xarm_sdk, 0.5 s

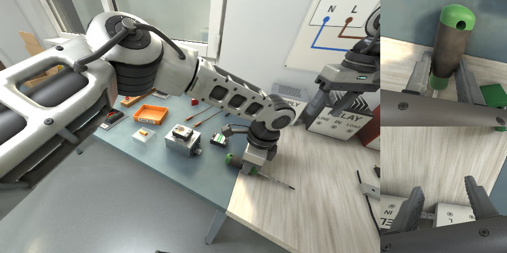R 482 -335 169, 0 0 -100, 0 100 0, 54. L 378 -141 16, 0 0 -100, 92 -39 0, 31. Base. Head 6 42. Camera 123 9 397, 74 8 -67, 11 -99 0
right.set_servo_cartesian([482.0, -334.7, 168.8, -179.9, -0.1, -179.9])
right.set_gripper_position(419)
left.set_servo_cartesian([377.5, -141.4, 15.6, 179.8, 0.1, 67.0])
left.set_gripper_position(239)
base.move(0.0, 0.0, 0.0)
head.move(6.2, 42.0)

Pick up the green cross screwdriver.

left.set_servo_cartesian([377.5, -141.5, 52.5, 179.8, 0.1, 67.0])
left.set_gripper_position(2)
